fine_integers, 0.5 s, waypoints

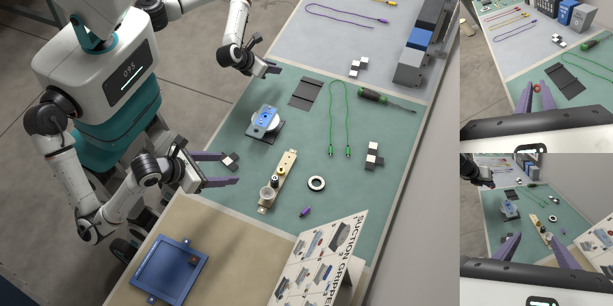R 487 -75 177, 37 68 -63, 88 -48 0, 80. L 398 407 88, 27 68 -68, 93 -37 0, 20. Base. Camera 906 -639 1243, -33 47 -82, 86 50 -6
48680,-7544,17702,-21498,-12745,-10218,7985,39758,40700,8820,-20936,-14284,-9103,1969,0,0,0

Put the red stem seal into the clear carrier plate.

48670,-7556,17712,-21488,-12743,-10223,7921,42994,26726,10537,-24175,-10354,-10445,1522,-21,1,1
